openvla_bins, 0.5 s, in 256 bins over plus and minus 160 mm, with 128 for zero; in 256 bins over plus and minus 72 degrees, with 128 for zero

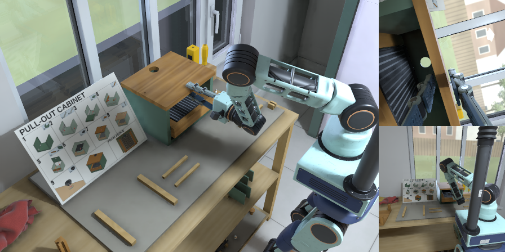R 10 -137 1481, -77 -45 45, 2 -72 -69, 30. Base. Camera 1119, 0 -73 -68

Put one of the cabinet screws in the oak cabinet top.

186 130 173 111 135 162 40 128 128 128
